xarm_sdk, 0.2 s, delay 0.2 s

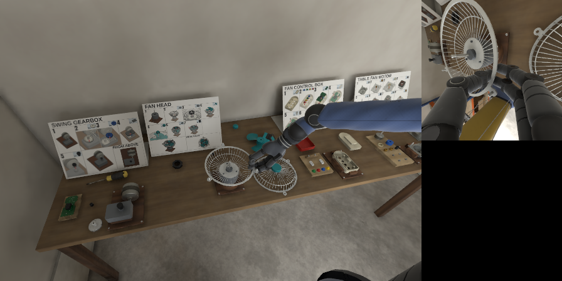R 655 -347 140, 8 59 -80, -6 -80 -60, 0, tips 0 -6 175, 15 17 177, -15 10 177. Base. Camera 135 -28 889, 69 -16 -71, -23 -97 0
arm.set_servo_cartesian([655.0, -346.7, 139.8, -143.3, -1.6, -5.3])
arm.set_gripper_position(0)
arm.move_thumb(0.0, -5.7, 175.3)
arm.move_index(15.2, 16.6, 177.0)
arm.move_middle(-15.2, 9.9, 177.4)
base.move(0.0, 0.0, 0.0)

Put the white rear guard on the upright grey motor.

arm.set_servo_cartesian([655.0, -347.2, 140.0, -143.1, -1.7, -5.3])
arm.set_gripper_position(111)
arm.move_thumb(0.0, -25.4, 175.2)
arm.move_index(15.2, 31.2, 177.0)
arm.move_middle(-15.2, 25.6, 177.5)
